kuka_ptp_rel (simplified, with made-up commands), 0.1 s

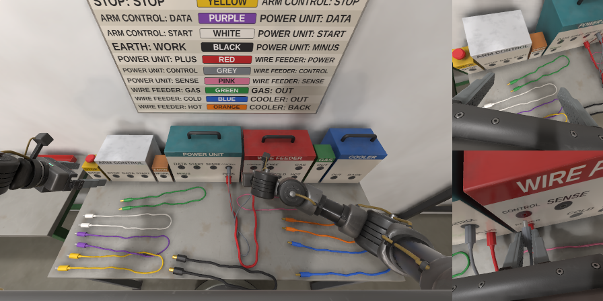R joints 30 23 -64 100 -12 -76 78, 541 -116 133, 62 -1 -79, -1 -100 0, 15. L joints 3 76 -4 127 -62 -15 91, 440 416 315, 50 -28 -82, -48 -88 0, 110. Torso joints 931. Base. Head 0 51. Camera 126 0 820, 62 0 -78, 0 -100 0

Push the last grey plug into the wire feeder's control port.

R: PTP_REL {A1 -0.01, A2 -0.15, A3 0.35, A4 -0.22, A5 -0.22, A6 0.09, A7 -0.14}
R: GRIP(0.3)
